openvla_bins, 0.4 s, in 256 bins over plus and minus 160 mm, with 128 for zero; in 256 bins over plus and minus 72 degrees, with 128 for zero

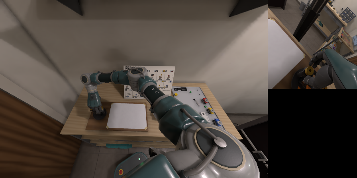R -239 135 638, -1 64 76, 24 74 -62, 30, tips 15 25 124, 23 69 126, 6 69 125, -10 40 66, -21 39 59. Base. Head -29 50. Camera 702, 0 -64 -77

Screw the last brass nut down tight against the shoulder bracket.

128 128 128 128 128 128 78 128 128 128 128 127 128 128 127 128 128 128 128 128 128 128 128 128 128 128 128
